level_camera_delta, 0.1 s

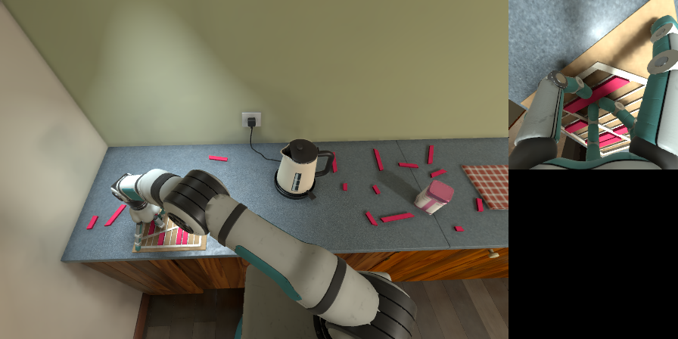R -390 890 393, 0 100 0, 100 0 4, 18, tips 0 -17 133, 107 -35 134, 10 14 133, -10 14 132, -107 -34 135. Base. Camera 904, 0 81 59, 100 0 0

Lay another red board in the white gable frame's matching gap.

R500500500500500500504t500497500i501500499m502502500r498503500l500500500 B500500500
